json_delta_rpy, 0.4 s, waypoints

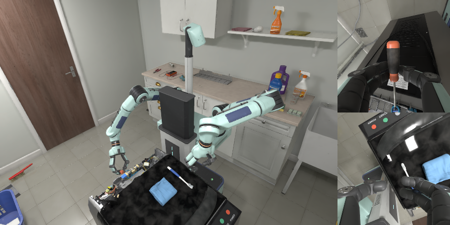R -387 -348 1091, 0 16 -99, -87 49 8, 31, tips 0 -28 159, 15 26 160, -15 25 160. L -585 173 831, -35 -59 -73, 94 -21 -28, 20, tips 0 22 176, 15 -21 177, -15 -20 178. Camera -961 -733 1869, 59 60 -54, 69 -73 -6

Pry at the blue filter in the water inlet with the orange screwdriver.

{"right": {"thumb": {"thumb_x": 0.0, "thumb_y": 0.2, "thumb_z": -0.1}, "index": {"index_x": 0.0, "index_y": 0.1, "index_z": -0.1}, "middle": {"middle_x": 0.0, "middle_y": -0.1, "middle_z": 0.1}}, "left": {"position": {"x": -0.4, "y": 1.3, "z": 0.8}, "grip": 0.03, "thumb": {"thumb_x": 0.0, "thumb_y": -19.0, "thumb_z": -7.9}, "index": {"index_x": 0.0, "index_y": 16.8, "index_z": -6.7}, "middle": {"middle_x": 0.0, "middle_y": 12.0, "middle_z": -4.0}}}
